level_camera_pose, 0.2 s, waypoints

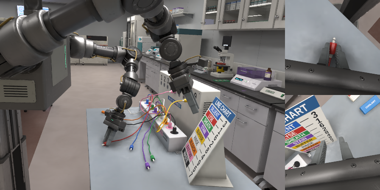R 186 227 725, 45 88 -13, -26 0 -96, 32. L -147 503 997, -34 88 -33, -69 0 72, 15. Base. Camera 519, 1 25 97, 100 -5 0
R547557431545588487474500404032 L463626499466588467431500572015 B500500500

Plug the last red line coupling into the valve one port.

R546557431 L463625499466588467431500572000
